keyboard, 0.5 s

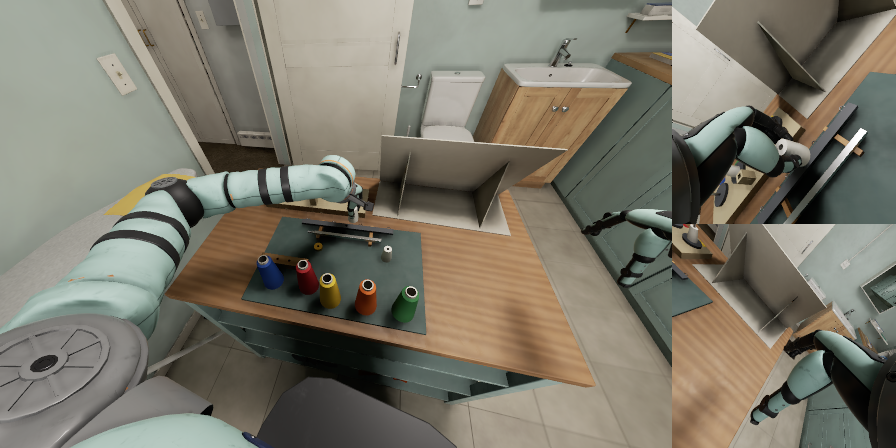R 424 325 207, 0 100 0, 21 0 98, 81, tips 13 -10 103, 18 89 104, 3 90 105. L 28 446 444, 0 100 -1, -36 0 -93, 19, tips 13 -23 104, 18 -54 105, 3 -55 104. Base. Camera 558, -4 74 67, 100 5 0

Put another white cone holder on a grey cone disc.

L> a43 r42 w104 q3 x15
